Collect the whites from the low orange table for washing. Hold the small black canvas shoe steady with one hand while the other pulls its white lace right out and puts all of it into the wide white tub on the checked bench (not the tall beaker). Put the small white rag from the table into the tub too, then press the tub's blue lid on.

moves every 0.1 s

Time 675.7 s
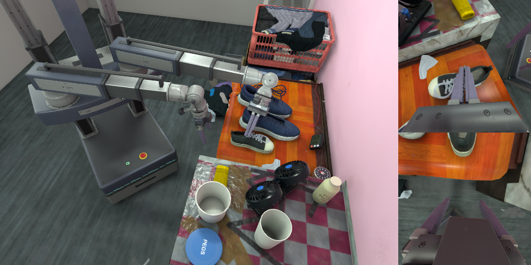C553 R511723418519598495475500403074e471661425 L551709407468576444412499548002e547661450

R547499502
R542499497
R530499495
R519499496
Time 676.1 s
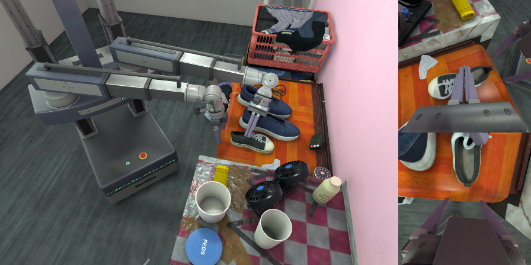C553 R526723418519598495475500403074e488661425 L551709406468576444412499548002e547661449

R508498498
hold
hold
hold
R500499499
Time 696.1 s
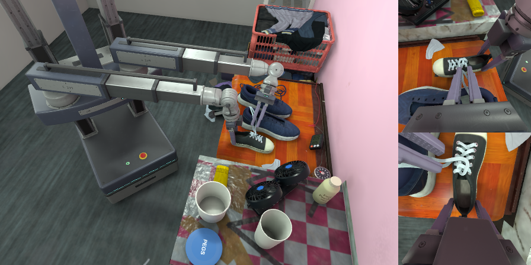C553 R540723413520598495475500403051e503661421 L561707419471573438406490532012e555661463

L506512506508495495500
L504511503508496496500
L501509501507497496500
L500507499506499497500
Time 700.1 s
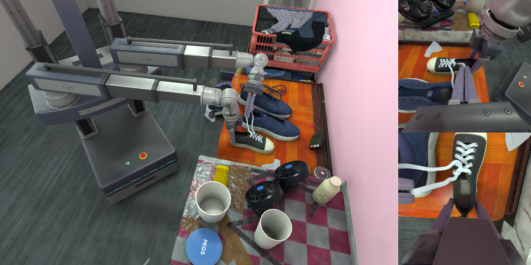C553 R540723413520598495475500403051e503661421 L551701427477563426403486518001e541661476

L496511511508496500500
L498508508506497500500
hold
L499500501
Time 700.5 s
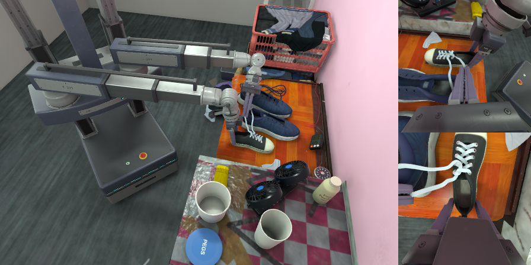C553 R540723413520598495475500403051e503661421 L550704430480568430402485513001e538661477

hold
hold
hold
L499499500500500500515
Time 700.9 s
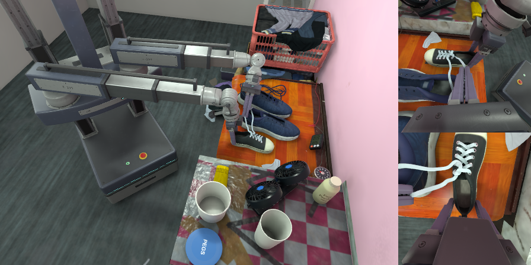C553 R540723413520598495475500403051e503661421 L550704430480568430402485513001e538661477

hold
hold
hold
hold
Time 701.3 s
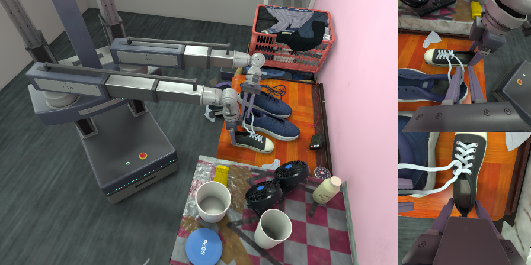C553 R540723413520598495475500403051e503661421 L550704430480568430402485513016e538661477

hold
hold
hold
hold
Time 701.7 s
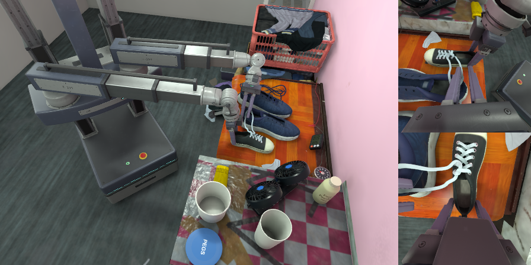C553 R540723413520598495475500403051e503661421 L550704430480568430402485513016e538661477

hold
hold
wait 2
L500496498498501500500
L502493495496503501506
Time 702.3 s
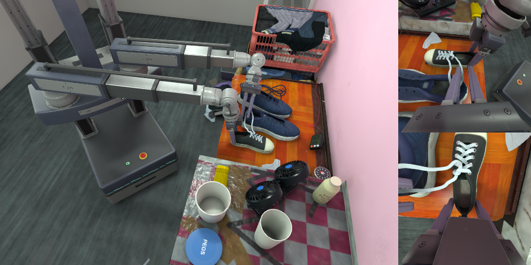C553 R540723413520598495475500403051e503661421 L550704429479567429402485514016e538661477

L505491487495506501500
L508493479496508500500
L510498471499509498500
L511503469501510497500
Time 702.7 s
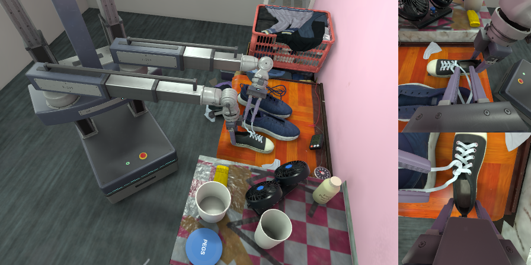C553 R540723413520598495475500403051e503661421 L554702421472565429404486526022e545661471

L509507472504509496500
L507509479505508495500
L504508486505505495500
L502505492503503497500
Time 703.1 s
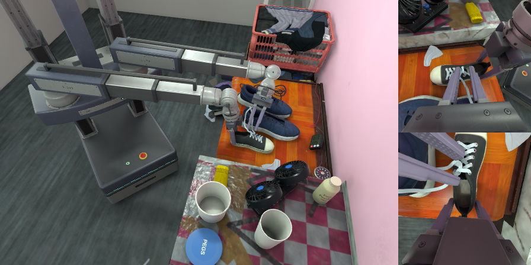C553 R540723413520598495475500403051e503661421 L556706413469571436407490534022e551661459

L501502496502501498500
R499498499500500500500
hold
hold
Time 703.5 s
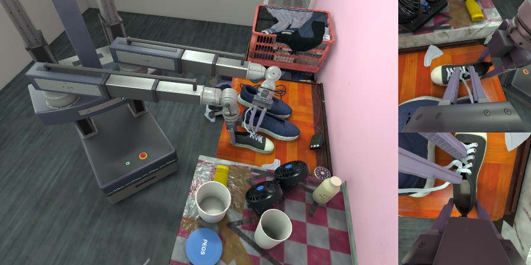C553 R540722413520598495475500403051e503661421 L557706412470572437407491535022e551661458

hold
hold
L498500498500501499490
L497501496501502498500
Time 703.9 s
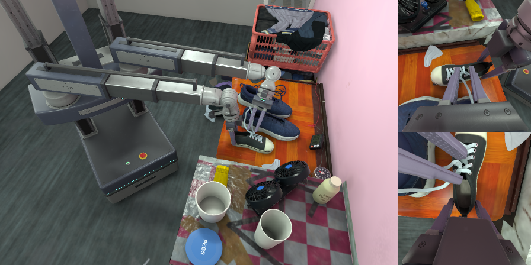C553 R540722413520598495475500403051e503661420 L556707412470572438407491535022e551661457

L496503493501503496500
L497505493502504495500
L497506494503503495500
L498506496504501497500
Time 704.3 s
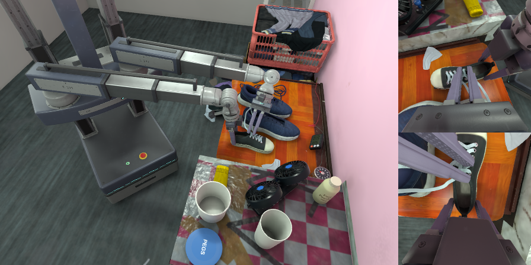C553 R540722413520598495475500403051e503661421 L555709409472576442408496539012e549661454

L498504498503500498500
L499503499502500499500
L500501500501500499500
hold
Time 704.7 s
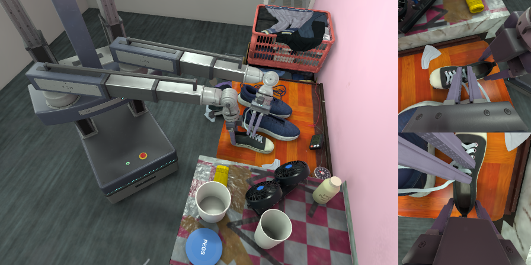C553 R540722413520598495475500403051e503661421 L555710409473578444408496539012e548661452

hold
L499499500
hold
hold
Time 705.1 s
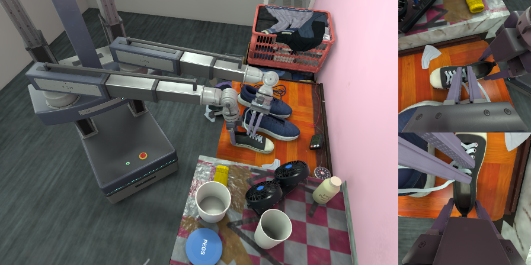C553 R540722413520598495475500403051e503661421 L555710409473578444408496539012e548661452

L499499500500500500488
hold
hold
hold
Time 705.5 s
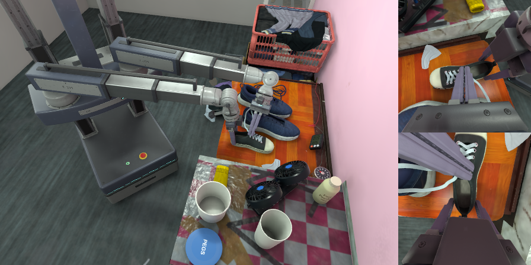C553 R540722413520598495475500403051e503661421 L555710409473578444408496539000e548661452

hold
hold
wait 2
L499498499499503499500
L499498499498507497500
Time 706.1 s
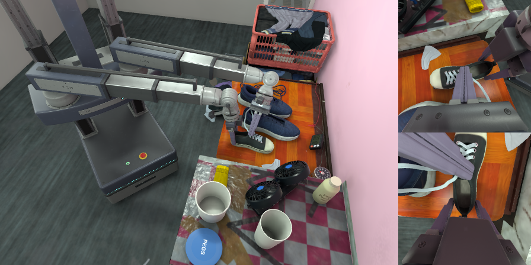C553 R540722413520598495475500403051e503661421 L555710409472578444409497541000e548661452

L500498498496511494500
L500497498495514492500
L499497498494516492500
L499497498494517492500
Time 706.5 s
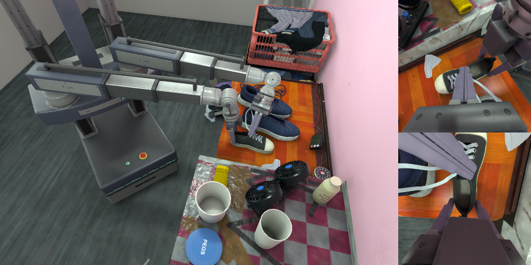C553 R540722413520598495475500403051e503661421 L555710408469577444419509557000e550661451

L499498498494517491500
L499498498494516491500
L499498499494516491500
L499498499494516491500
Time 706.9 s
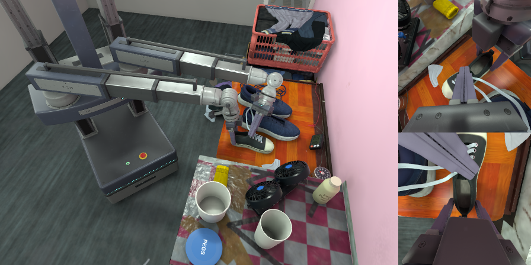C553 R540722413520598495475500403051e503661421 L555709408467577445436524573000e552661450

L499498499494516491500
L499498499494516491500
L499498498494516491500
L499498498493516490500
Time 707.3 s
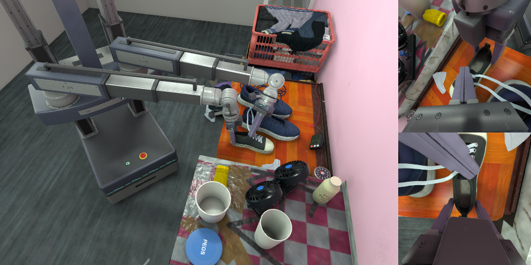C553 R540722413520598495474500403051e503661421 L555709407464577447457537582000e553661449

L499499498493516490500
L499499499493515490500
L499499498494515491500
L499499498493515491500
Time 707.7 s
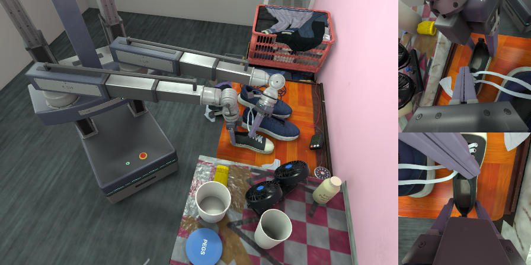C553 R540722413520598495474500403051e503661420 L555709407463577448480548585000e554661448

L499499498493516490500
R499499501 L498499498493516490500
L498499498493515490500
L499499498493515490500
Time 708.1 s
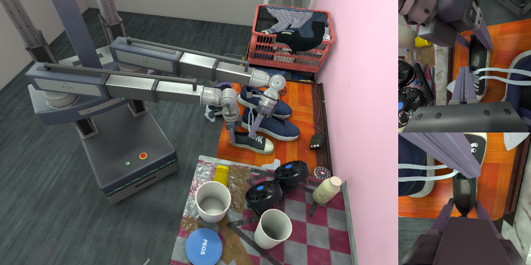C553 R540722413520598495474500404051e503661420 L554710407463577449506557582000e554661447

L499499498493515490500
L499499498493514490500
L499499498494512492500
L499499498495509494500
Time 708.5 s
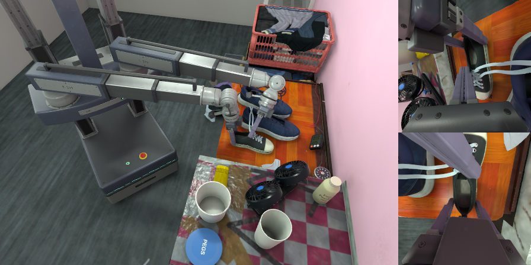C553 R540722413520598495474500404051e503661420 L554710407463578450528561574000e553661446

L499498498497505497500
hold
hold
hold
L500497498499499500512
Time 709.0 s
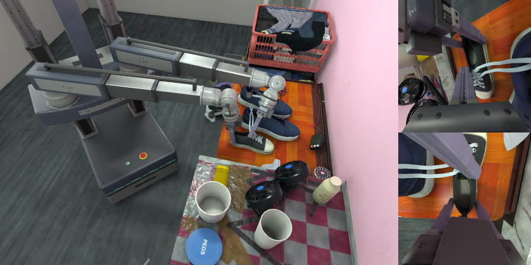C553 R540723413520598495474500404051e503661420 L554710406463578450531562572000e554661446

hold
L500497499
L500496499
L501498501500499500500
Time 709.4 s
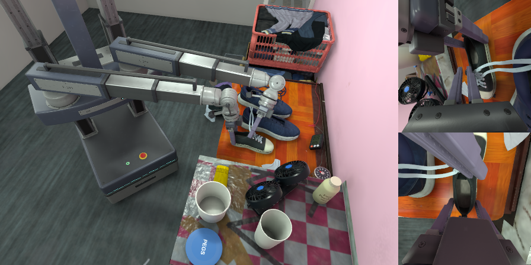C553 R540722413520598494473500404051e503661421 L554709406462577448531563571010e554661446

hold
hold
hold
hold
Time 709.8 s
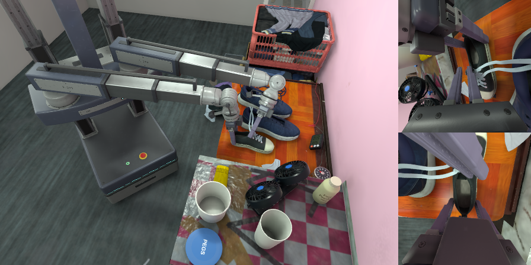C553 R540723413520598495474500403051e503661421 L554709406462576448530563571011e554661447

hold
L501497501500497502511
L502495503500495504500
L504491505500491508500
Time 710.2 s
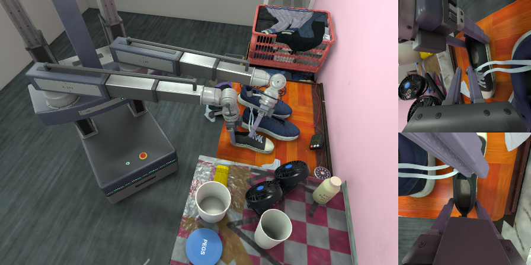C553 R540723414520598495475500403051e503661421 L555708406461575446525565572018e554661448

L505489506500487511500
L505490506502485513500
L502492504504485513500
L501495501506485512500
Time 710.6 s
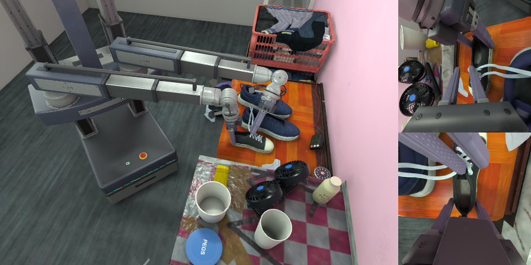C553 R540723414520598495475500403051e503661421 L556705409460570441499564577022e557661452

L500497501507485511500
L500498501507485511500
L500498501507486512500
L500498501507486512500
